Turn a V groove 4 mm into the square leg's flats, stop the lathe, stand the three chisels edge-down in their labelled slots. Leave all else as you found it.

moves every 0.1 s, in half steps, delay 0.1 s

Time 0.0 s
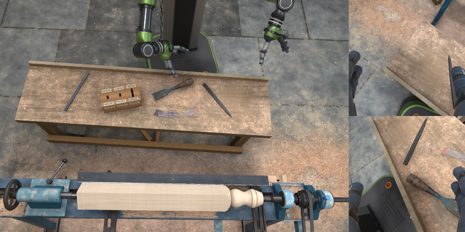C568 R524800445567573489460523411126t500425646i512574647m488574647e485713505 L636778446528583451413500450126t500575645i512426647m488426647e571709535

hold
R487490479499506501500 L515486490499500499500
R469476444497518505500 L536468471496502498500
R450460413497528508500 L541442453495502497500
R437450396495534510500 L530420444492502497500
R427444393495538510500 L511404440493502495500
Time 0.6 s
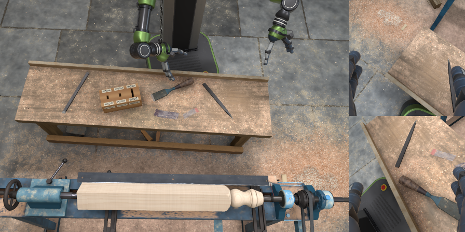C568 R518796434563575480450520416126t500425646i512574647m488574647e485713503 L641772441529581449413500451126t500575645i512426647m488426647e575711532

R420442397494538511500 L495394440493502495500
R414438403495540510500 L485386438493502495500
R409436409495540510500 L478382439492502497500
R406432415494540508500 L473380439492502497500
R401430422494538508500 L471380440492502497500
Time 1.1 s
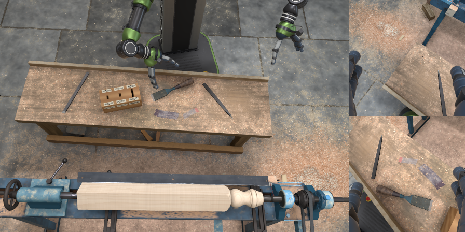C568 R499783413550578461427513433126t500425646i512574647m488574647e486713500 L638748427531578445413500452126t500575645i512426647m488426647e579711531

R397428428494538508500 L470380439492502497500
R395426435495540507500 L470380439493502498500
R392424444495540507500 L470380439493502498500
R390422451495540507500 L470378439492504497500
R389420459495540507500 L470378439
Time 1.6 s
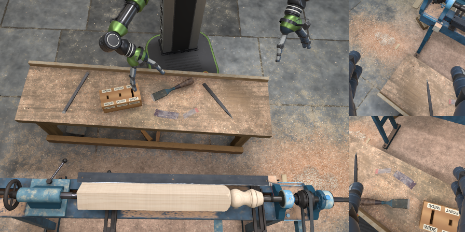C568 R479769401534578448412508453126t500425646i512574647m488574647e485713497 L633725415532574441412500453126t500575645i512426647m488426647e586713526

R387418466495540507500 L470378441492502497500
R387416475495540507500 L470378441492502497500
R385414482495540507500 L470380441
R384412490497540505500 L475400450495502497500
R385412497497542505500 L483436469
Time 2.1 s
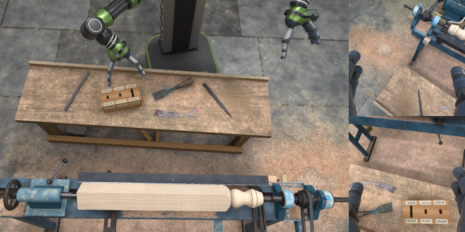C568 R459754396518578440403504475126t500425646i512574647m488574647e483713494 L628705404533571438411500454126t500575645i512426647m488426647e594713512

R386410504496542504500
R389408513496542504500
R390406520496540504500
R392406529496540504500 L500498503
R394406535496542504500
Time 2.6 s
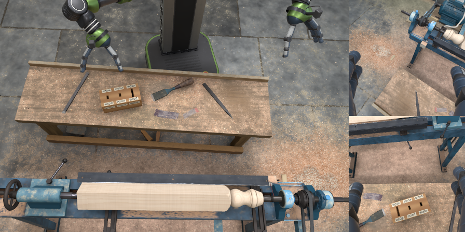C568 R437737398500577436400501502126t500425646i512574647m488574647e481713491 L627701403533571437411500454126t500575645i512426647m488426647e596713509

R398406542494542505500
R404404548494542505500
R407404555493542504500
R411402563493542504500
R416402569493542504500
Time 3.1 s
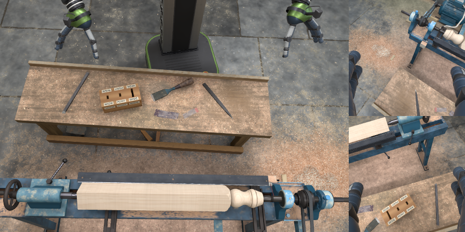C568 R417719407480574436404500530126t500425646i512574647m488574647e478713490 L626701402533571437411500454126t500575645i512426647m488426647e596713509

R422402575494542502500
R426404579494542502500
R442420567494536502500
R465448545
hold
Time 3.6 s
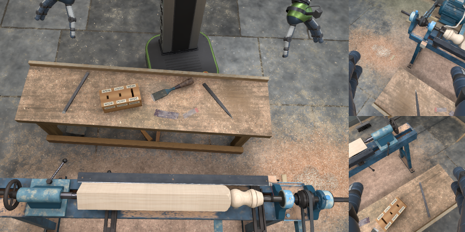C568 R404702419463571440415500552126t500425646i512574647m488574647e474712490 L626701403533571437411500454126t500575645i512426647m488426647e596713509

hold
hold
hold
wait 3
R501498504 L501498504
hold
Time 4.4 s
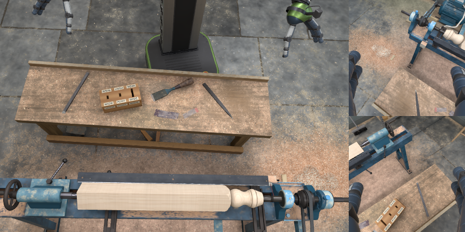C568 R403701420462571441416500554126t500425646i512574647m488574647e473712490 L626701403533571437411500454126t500575645i512426647m488426647e596713509

hold
R501498504 L501498504
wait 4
R500504503 L501504501
R500512503e500514500 L501512501e500514500
R500522503e500524500 L500524503e500524500
R501534501e499538499 L500534503e501538499
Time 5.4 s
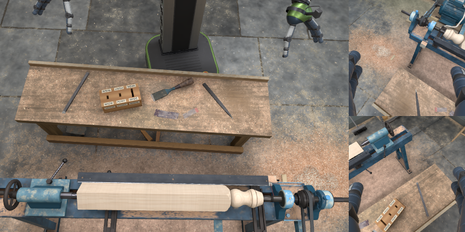C568 R403703421462571441416500554126t500425646i512574647m488574647e474714490 L627703403533571437411500454126t500575645i512426647m488426647e595714509

R501544501e500548500 L500544503e500548500
R501556501e503554500 L501556501e499554501
R500566503e507558502 L501566501e497558505
R500566503e507558502 L501568501e498558507
R500562503e504558502 L500564503e498558504
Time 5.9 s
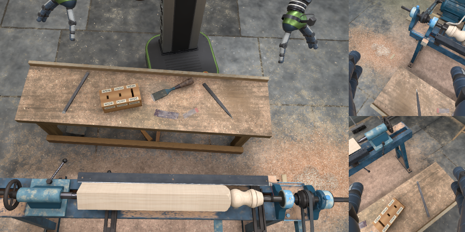C568 R403713420462571441416500554126t500425646i512574647m488574647e474724490 L627713403533571437411500454126t500575645i512426647m488426647e595724510

R501558501e501558501 L500558503e499558501
R501558501e500558500 L500556503e500558500
R501558501e501558501 L501556501e500558500
R500556503e500558500 L501556501e500558500
R501554504e500558500 L501554501e501558499
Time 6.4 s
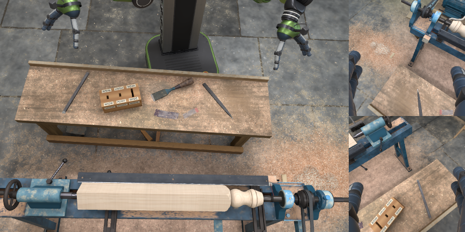C568 R403726420462571441416500554126t500425646i512574647m488574647e475735490 L627726403533571437411500454126t500575645i512426647m488426647e595735510

R501556504e500558500 L500556503e500558500
R501556501e500558500 L500556503e500558500
R501556501e500558500 L500556503e500558500
R501558501e500558500 L501558501e500558500
R500556503e500558500 L501556501e500558500
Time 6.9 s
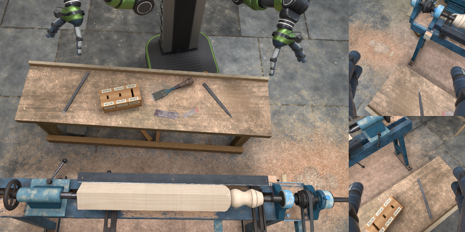C568 R403737421462571441416500554126t500425646i512574647m488574647e475746490 L626737403533571437411500454126t500575645i512426647m488426647e595746510

R500554503e500558500 L501556501e501558499
R500556503e500558500 L501556501e500558500
R501556501e500558500 L500556503e500558500
R501558501e500558500 L500558503e500558500
R501554501e499558499 L500556503e501558499
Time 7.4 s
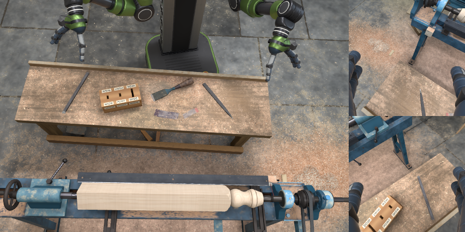C568 R403747421462571441416500554126t500425646i512574647m488574647e475757490 L627747403533571437411500454126t500575645i512426647m488426647e595757510

R501554501e499558499 L501556501e501558499
R500554503e499558499 L501554501e501558499
R500556503e500558500 L501556501e500558500
R500558503e500558500 L500558503e500558500
R501558501e500558500 L500558503e500558500
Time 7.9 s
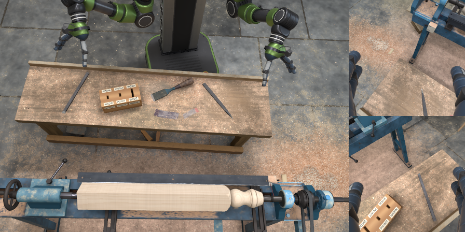C568 R403758421462571441416500554126t500425646i512574647m488574647e474768490 L627758403533571437411500454126t500575645i512426647m488426647e595768510

R501556501e500558500 L500556503e500558500
R501556501e500558500 L501556501e501558499
R501554501e499558499 L501554501e501558499
R500550503e496558498 L501550501e503558495
R500540503e492554497 L501540501e503554492
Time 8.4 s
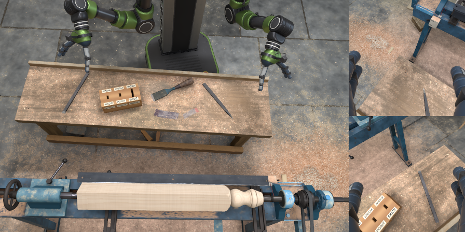C568 R403769421462571441416500554126t500425646i512574647m488574647e474779490 L627769403533571437411500454126t500575645i512426647m488426647e595779510

R499530501e492542497 L501530501e503542492
hold
L500510503
R501502501
hold
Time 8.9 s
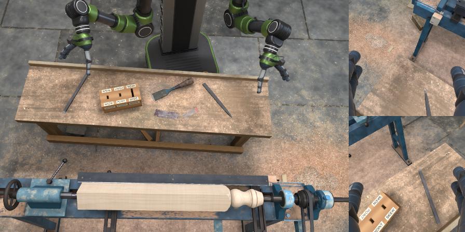C568 R403772421462571441416500554126t500425646i512574647m488574647e473784490 L627772403533571437411500454126t500575645i512426647m488426647e596784509

hold
hold
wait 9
R527510479496480514500t500506500i500494500m500494500 L475528511509498508500t500494500i500506500m500506500
R554520458491458526500t500512500i500488500m500488500 L449558521520496514500t500488500i500512500m500512500
R580528440486438539500t500511500i500489500m500489500 L426584531530494519500t500488500i500512500m500512500
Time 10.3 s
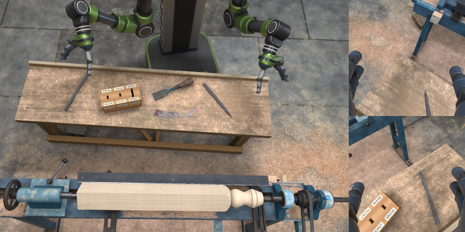C568 R407774417464567435410494544113t500434646i512564647m488564647e475784491 L622778405530575442412499453114t500566646i512435647m488435647e595784510

R596532434482430543500t500511499i500490499m500490499 L417594533534492521500t500489500i500511500m500511500
R605532431480428544500t500511500i500489500m500489500 L414598536535492522500t500489500i500511500m500511500
R612534433479428543500t500511500i500489500m500489500 L414598536535492522500t500489500i500511500m500511500
R617534436478426541500t500512500i500488500m500488500 L414600536537492524500t500489500i500511500m500511500
R620532439475426538500t500511500i500489500m500489500 L414598536535492522500t500489498i500511497m500511497
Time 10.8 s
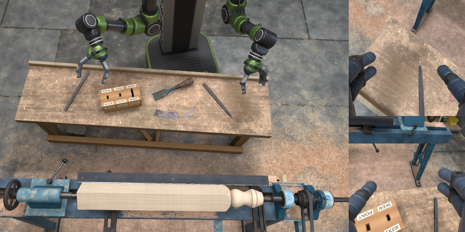C568 R426780404480550416404472506083t500449646i512550647m488550647e484785495 L607795411522589461414499448084t500551646i512450647m488450647e592785516

R625534445474426537500t500511500i500489500m500489500 L414598536535492522500t500489493i500511492m500511492
R628532448470426535500t500511500i500488500m500488500 L414600536535492522500t500488487i500513486m500513486
R633534454470426532500t500512500i500488500m500488500 L414600536537492524500t500488486i500512487m500512487
R636532457468426531500t500512500i500488500m500488500 L414600536535492525500t500489491i500511492m500511492
R637534465467428529500t500512500i500488500m500488500 L413600534535492525500t500489496i500510497m500510497
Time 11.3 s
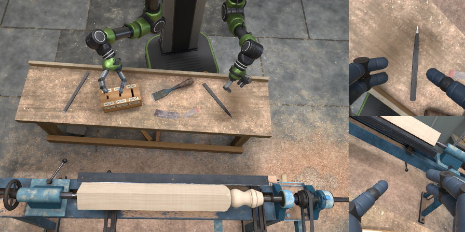C568 R451786394515533407420448469048t500467646i512532647m488532647e487785498 L591814418510598484418499443044t500532631i512470632m488470632e592785518

R639534470466428528500t500512500i500487500m500487500 L419594535533492522500t500498498i500501499m500501499
R640534477466428525500t500508498i500494499m500494499 L440570526525494516500t500490495i500507497m500507497
R640534483465428523500t500503500i500497500m500497500 Lt500496498i500503499m500503499
R640536489465428520500t500506498i500495498m500495498 L485516508t500491497i500507498m500507498
R641536493463428519500t500515494i500488496m500488496 Lt500502502i500499501m500499501
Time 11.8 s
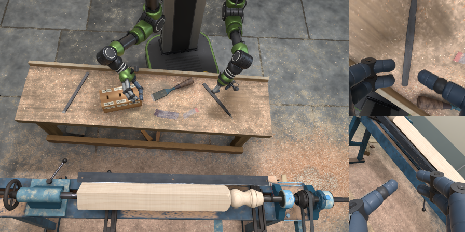C568 R479792389553518417450428452025t500479645i512521646m488521646e486785498 L580827422501600500420500440026t500521627i512478629m488478629e592785518

R642536500462428517500t500503499i500497499m500497499 L499500501i500499501m500499501
R640536504462428515500t500507498i500494499m500494499
R639538513461428513500t500492504i500505503m500505503
R638540517461426510500
R637540523460426509500
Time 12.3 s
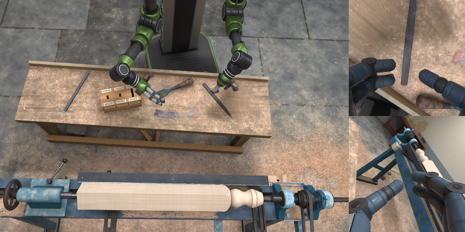C568 R506800390585507447480412456018t500482645i512517646m488517646e483785493 L579827422500600500420500440030t500524629i512478630m488478630e592785518

R637542528460424506500i500502500m500502500
R634542534460424503500
R632544538459424502500
R626544543459424499500
R622544544459422496500
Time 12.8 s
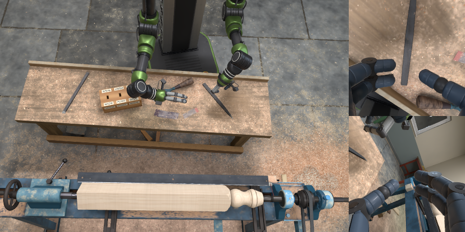C568 R533808397600501494499403477022t500480646i512519646m488519646e483784483 L579827422500600500420500440030t500524629i512478630m488478630e592785518

R617544548459422493500
R607542549462426493500
R578530537473446494500
hold
R518506511
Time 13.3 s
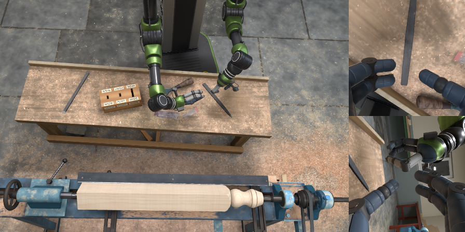C568 R551815406593500537500400499023t500480646i512519646m488519646e487781470 L579827422500600500420500440030t500524629i512478630m488478630e592785518

R504502504497496500500
hold
hold
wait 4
R500498500 L499500499
hold
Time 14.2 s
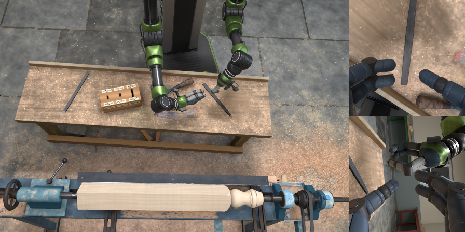C568 R551816407592500538500400500023t500480646i512519646m488519646e487781469 L579827422500600500420500440030t500524629i512478630m488478630e592785518

hold
hold
hold
L500544500
L500588500
L499624501
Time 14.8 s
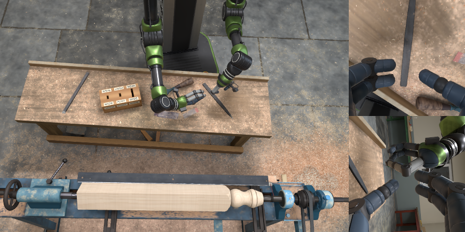C568 R551815406592500538500400500023t500480646i512519646m488519646e487781469 L579832422500600500420500440030t500524629i512478630m488478630e592785518

L499630501
L499610501499502501500
L499582501
L499552501
L500534503
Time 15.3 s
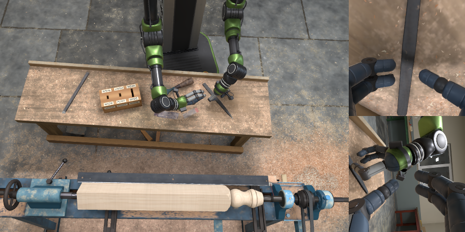C568 R551815406592500538500400500023t500480646i512519646m488519646e487781469 L579853422500600500419500441030t500524629i512478630m488478630e592785518

L500524503
L501518501
L500512500
L500506500
hold
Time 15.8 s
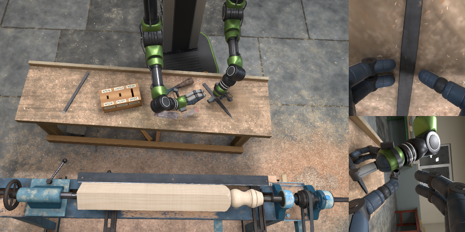C568 R551815406592500538500400500023t500480646i512519646m488519646e487781469 L579855422499600499419499441029t500523628i512478630m488478630e592785517

hold
L501500501t500501502
L501496501
hold
Lt500501502
Lt500501502
L500498503
Lt500502501
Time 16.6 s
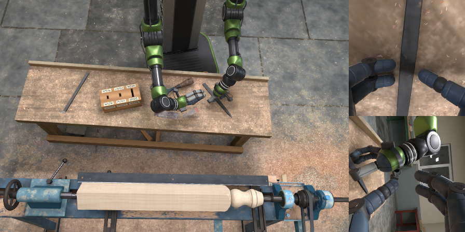C568 R551815406592500538500400500023t500480646i512519646m488519646e487781469 L579855422500600499419499441029t500524630i512478630m488478630e592785517

hold
Lt500495500i500504501m500504501
Lt500494499
Lt500494499i500505500m500505500
Lt500494499i500505499m500505499
Lt500495500i500505500m500505500
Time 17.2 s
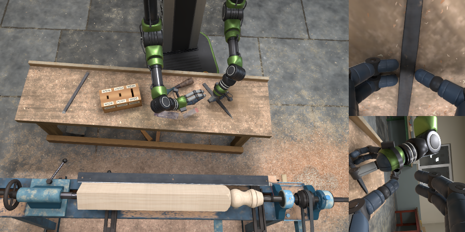C568 R551815406592500538500400500023t500480646i512519646m488519646e487781469 L579855422500600500419500441016t500516629i512483631m488483631e592785518

Lt500495500i500505500m500505500
Lt500501500i500505500m500505500
Lt500496497i500503498m500503498
Li500502498m500502498
Lt500495498m500502499
Li500502499
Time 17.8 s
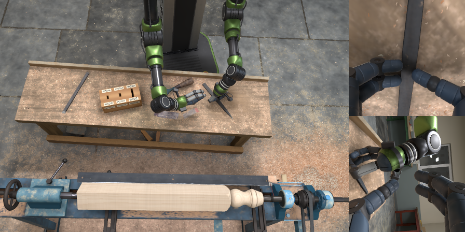C568 R551815406592500538500400500023t500480646i512519646m488519646e487781469 L579855422500600500419499441010t500513628i512486630m488486631e592785518

Lt500496499i500503499m500503499
Lm500504498
L501498501t500496498i500504498
L501496501
L501490501t500494497i500505497m500505497
L500482500
L500470500
L500462500t500493496i500506497m500506497
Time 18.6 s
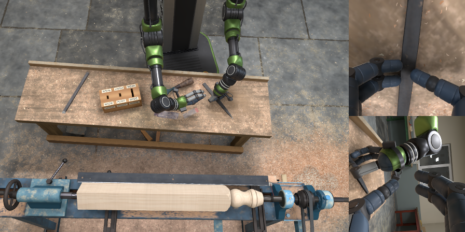C568 R552815406592500538500400500023t500480646i512519646m488519646e487781469 L579853422500600500419500441010t500513629i512486630m488486631e592785518

L500466500
Lt500492495i500507497m500507497
hold
Lt500491494m500508496
Lt500490494i500508496
